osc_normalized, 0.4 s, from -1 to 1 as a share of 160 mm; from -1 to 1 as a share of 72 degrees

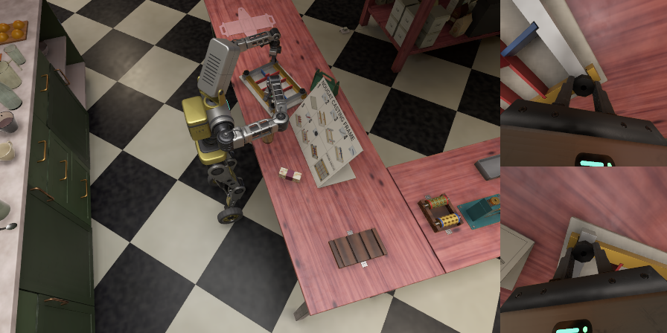R 409 97 999, 0 0 -100, -74 67 0, 35. L 536 473 998, 0 0 -100, 50 86 0, 35. Base. Camera -45 -1134 2547, 11 48 -87, 96 -28 -3

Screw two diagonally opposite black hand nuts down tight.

[-0.003, 0.004, -0.007, 0.000, 0.000, -0.583, 1.00, 0.002, 0.007, -0.007, 0.000, 0.000, -0.575, 0.55, 0.000, 0.000, 0.000]
